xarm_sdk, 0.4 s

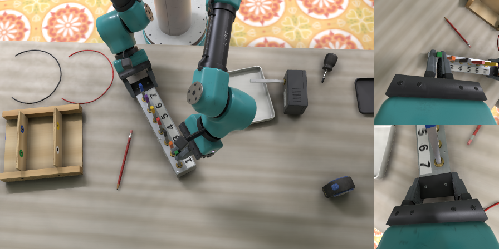R 672 -74 28, 74 33 -59, 41 -91 0, 59. L 906 34 146, 30 -64 -71, -91 -42 -1, 7. Camera 1185 68 1140, -33 -2 -94, 5 100 -3
right.set_servo_cartesian([671.9, -74.5, 27.6, 179.9, -54.0, 24.6])
right.set_gripper_position(538)
left.set_servo_cartesian([905.8, 33.7, 145.5, -179.6, -45.1, -65.7])
left.set_gripper_position(66)

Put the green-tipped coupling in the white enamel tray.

right.set_servo_cartesian([672.0, -74.1, 23.6, 179.7, -53.4, 25.1])
right.set_gripper_position(452)
left.set_servo_cartesian([913.6, 88.6, 167.1, -174.3, -36.0, -65.8])
left.set_gripper_position(0)
